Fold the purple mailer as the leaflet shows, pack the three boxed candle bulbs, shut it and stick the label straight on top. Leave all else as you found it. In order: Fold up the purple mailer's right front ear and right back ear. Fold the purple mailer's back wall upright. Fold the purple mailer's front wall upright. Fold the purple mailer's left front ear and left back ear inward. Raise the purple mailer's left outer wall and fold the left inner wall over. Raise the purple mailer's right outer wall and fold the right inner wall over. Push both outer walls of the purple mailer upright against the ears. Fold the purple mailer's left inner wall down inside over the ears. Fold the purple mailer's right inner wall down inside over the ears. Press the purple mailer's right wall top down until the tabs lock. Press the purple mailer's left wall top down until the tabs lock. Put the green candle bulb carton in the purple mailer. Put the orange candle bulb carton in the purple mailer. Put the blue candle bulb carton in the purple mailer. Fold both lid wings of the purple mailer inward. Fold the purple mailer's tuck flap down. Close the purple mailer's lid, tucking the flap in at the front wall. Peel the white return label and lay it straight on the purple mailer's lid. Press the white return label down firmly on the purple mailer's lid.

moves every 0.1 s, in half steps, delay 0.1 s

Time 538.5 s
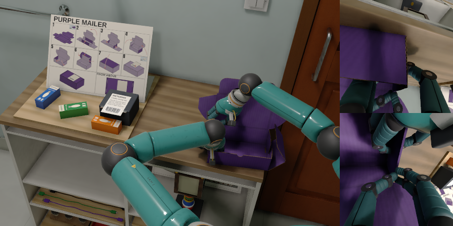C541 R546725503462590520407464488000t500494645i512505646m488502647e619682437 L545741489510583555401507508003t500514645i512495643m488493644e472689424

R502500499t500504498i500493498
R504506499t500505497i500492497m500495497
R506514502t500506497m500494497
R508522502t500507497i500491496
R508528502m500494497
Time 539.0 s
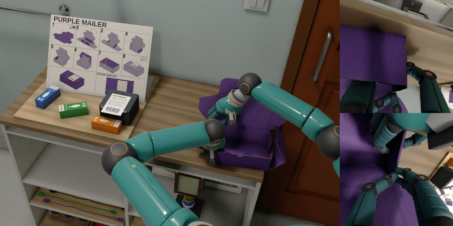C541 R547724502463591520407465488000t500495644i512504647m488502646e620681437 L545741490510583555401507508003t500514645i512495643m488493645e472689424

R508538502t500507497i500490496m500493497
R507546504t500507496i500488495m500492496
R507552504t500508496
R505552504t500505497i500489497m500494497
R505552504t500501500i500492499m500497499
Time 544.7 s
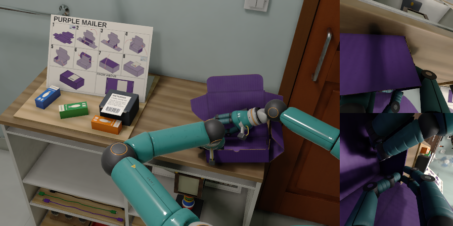C541 R548730502423560524438422494001t500500642i512522652m488516651e649701439 L545741489510583555401507508003t500515646i512496643m488494645e472689424

R513532497t500486503i500489495m500496496
R516524496t500479503i500498495m500504496
R514518495t500482502m500505496
R510508494t500489501i500497496m500504497
R505498495i500494496
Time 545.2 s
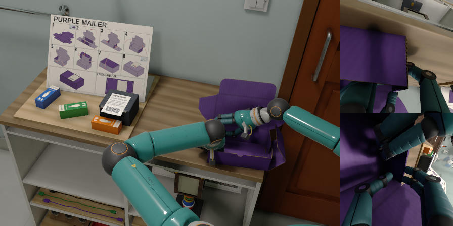C541 R551730501425562523435424496024t500482645i512525648m488520647e651701439 L545741489510583554401507508003t500514645i512495643m488493645e472689424

R505484497i500493496 Li500503499m500504498
R504474499i500493497m500500501
R502480501i500498500m500499501
Ri500501502
hold
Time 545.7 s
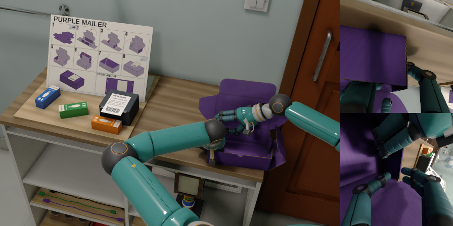C541 R552726500426564522434425496023t500479645i512519645m488521647e651698439 L545741490510583554401507508003t500514645i512495643m488493645e472689424

hold
L499496502t500496499i500503499m500503499
L499490502t500499500i500501500m500501500
L499490502t500501500i500499500m500499500
Lt500502500i500498500m500498500
Lt500503500i500496500m500497500
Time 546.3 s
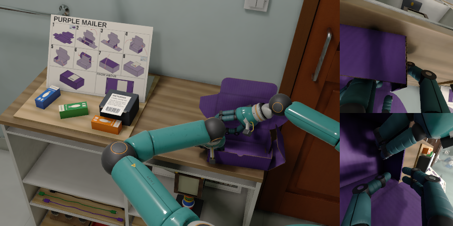C541 R552726501426564522434425496024t500479645i512520646m488520647e651698439 L545740490510583554401507508005t500515646i512494643m488492646e472688424

Lt500504500i500495500m500496500
Lt500505500i500492502m500492501
Lt500503500i500492503m500492501
Li500492503
hold
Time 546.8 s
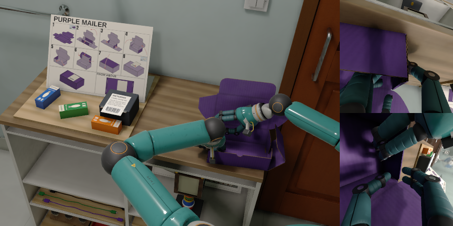C541 R552726501426564522434425496024t500479645i512520646m488520647e651698439 L545739490510583554401507508018t500520646i512486645m488484646e472688424

Lm500498500
Li500498500
hold
Li500499500
R501496498t500496500i500504500m500503500 Lt500496500i500503500m500503500
R508468494t500488500i500512500m500512500 Lt500495500i500504500m500505500
R518436488t500480500i500520500m500520500e521464498 L500502500t500495500i500504500
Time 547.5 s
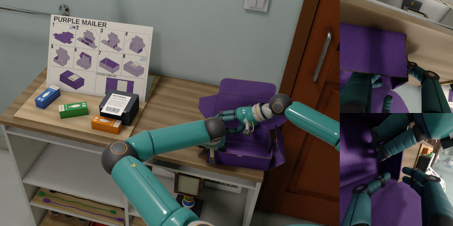C541 R552725500426564522434425496027t500477645i512521646m488521647e651698439 L545740490510583554401507508019t500519646i512482646m488482647e472688424

R539424478t500480500i500520500m500521500e546456492 Lt500495500i500504500m500505500
R562432469499500502500e569466484 Lt500495500i500504500m500505500
R582444465501500504500e588480472 Lt500495500i500504500m500505500
R592452461 Lt500495500i500504500m500505500
R597466462499500502500 Lt500499500i500504500m500501500
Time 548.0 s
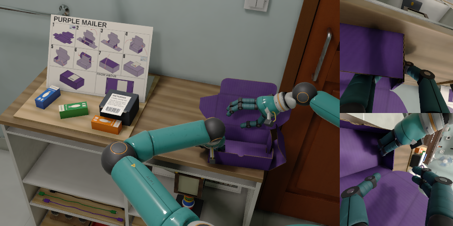C541 R567708493425562523435424495069t500456645i512542646m488543647e666689436 L545740490510583554401507508007t500512646i512488646m488488647e472688424

R603476466499500502500 Li500504500
R607486471e585498449 Lt500501499i500505500
R606492475e580496443 Li500505500
R602510476e569504444 Lt500491496i500504498m500507497
R598526477e563510443 Lt500482492i500510495m500514494
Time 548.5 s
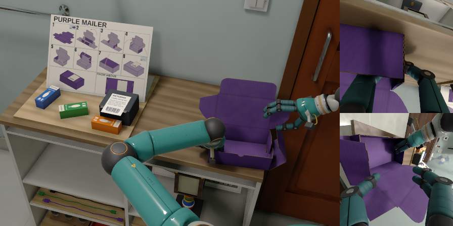C541 R595703485425561524436423495070t500456645i512543646m488544647e689688423 L545740490510583554401507508005t500513646i512493647m488489647e472689424

R590546481e557514443 Lt500475487i500515491m500518491
R581560485e548518447 Lt500477488
R555566490e531522463 Li500516492
R526570495e516524480
R502574499e507528491 Li500516492
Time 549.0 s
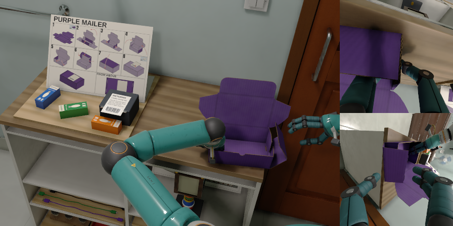C541 R615717481425562523436423495070t500456645i512543646m488544647e703692408 L545740490510583554401507508000t500509645i512492646m488491646e472688424

R493566502e497524503
R491544502
hold
hold
hold
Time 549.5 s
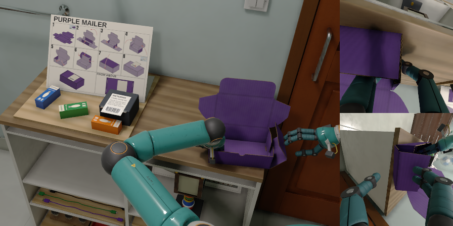C541 R614728481425562523436423495070t500456645i512543646m488544647e704697408 L545740490510583554401507508000t500509645i512492646m488491646e472688424

hold
R495500503499498504500 L493500502
R486500505500498506500 L484500506
R476502510502496509500 L475500510
R467502516503494511500 L470500510
R457502521502494515500 L468500510
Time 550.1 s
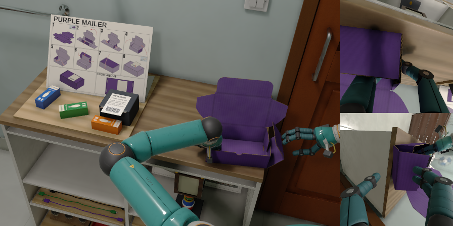C541 R612728482422558522439421494070t500456645i512543646m488544647e702699410 L542740491510583554401507508000t500509645i512492646m488491646e471688423

R452502524501494519500 L468500510
R452502522502494517500 L475500510e487492488
R460502518502494515500 L481500507e492488492
R476500512 L489500503e493496494
R493500504501500504500
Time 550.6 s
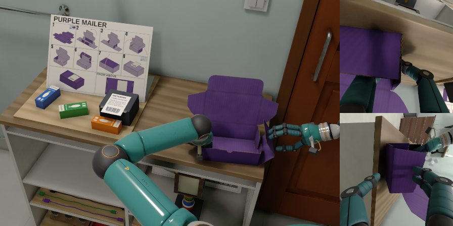C541 R600729487413546518452413489070t500456645i512543646m488544647e694708416 L535740493510583554401507508000t500509645i512492646m488491646e467687420

hold
hold
R491502502499500489500
R481504503497502481500 L500500500
R468502504499502487500
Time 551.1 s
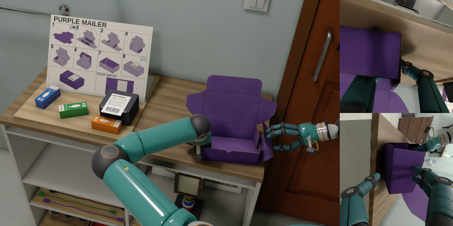C541 R598729488413547518451414489070t500456645i512543646m488544647e693709418 L534740493510583554401507508000t500509645i512492646m488491646e467687419

R457502505501500498500e479494517 Lt500479489i500517491m500518492
R453502506501500498500e473492522
R455500506499502489500e470478527
R460504503498504479500
R464502504497506472500
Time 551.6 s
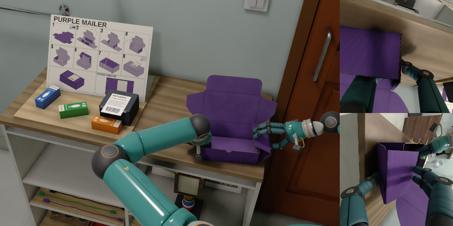C541 R587729489418554518444418490070t500456645i512543646m488544647e686704424 L534740493510583554401507508000t500509645i512492646m488491646e467687419

R470504504496506468500
R478504504496506470500
R489504503497504481500
R496502501
hold
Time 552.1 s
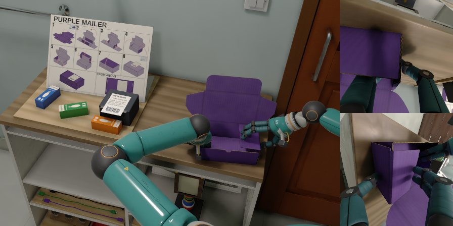C541 R581731490434573520425434496071t500455645i512543646m488544647e676694431 L534740493510583554401507508000t500509645i512493646m488491646e467687419

hold
R498504499501500496500i500496500m500496500
R496508501501500490500i500488500m500488500
R493510502500502484500
R493512502500504477500i500488500m500488500
